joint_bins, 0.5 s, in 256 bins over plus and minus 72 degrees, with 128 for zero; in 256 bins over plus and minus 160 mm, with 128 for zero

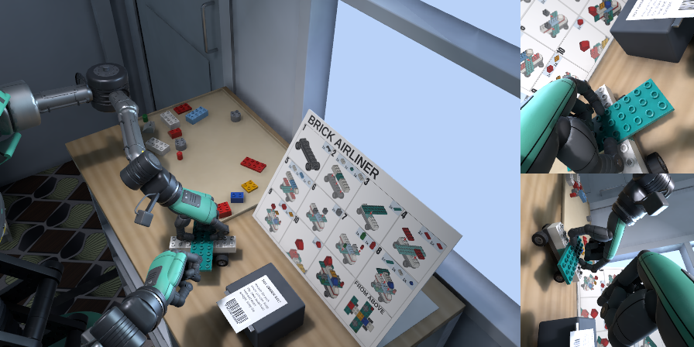R joints 50 60 -34 116 104 -44 -74, 533 -113 964, 61 35 -71, -14 93 34, 0, tips 21 44 80, 17 48 125, 6 44 75, -10 40 66, -22 39 60. L joints 94 36 -86 111 49 -80 74, 535 39 884, 0 -1 -100, -100 6 0, 20, tips 16 -23 106, 17 -71 106, 6 -45 63, -10 -43 56, -22 -42 51. Torso joints 187. Base. Camera 622 -629 1717, 4 72 -69, 100 -6 0

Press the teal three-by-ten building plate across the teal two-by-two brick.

128 128 128 128 128 128 128 0 128 128 128 128 128 128 128 128 128 128 128 128 128 128 128 127 128 128 127 127 129 128 11 128 128 128 128 128 128 128 128 128 128 128 128 128 128 128 128 128 128 128
